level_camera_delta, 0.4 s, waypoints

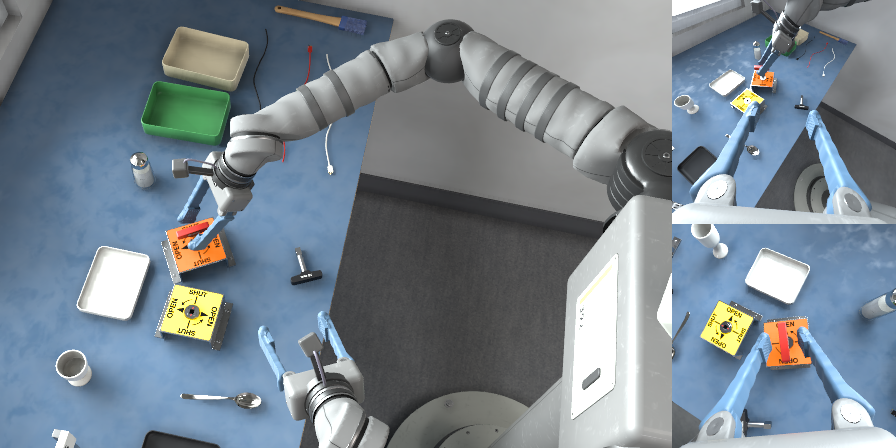R -182 1269 646, -46 86 -22, -40 1 91, 42. L 3 1109 400, -28 57 77, 95 6 30, 74. Camera 1368, 5 88 46, 100 -6 0

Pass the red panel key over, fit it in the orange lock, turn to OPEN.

R529461511501499500500 L500500500
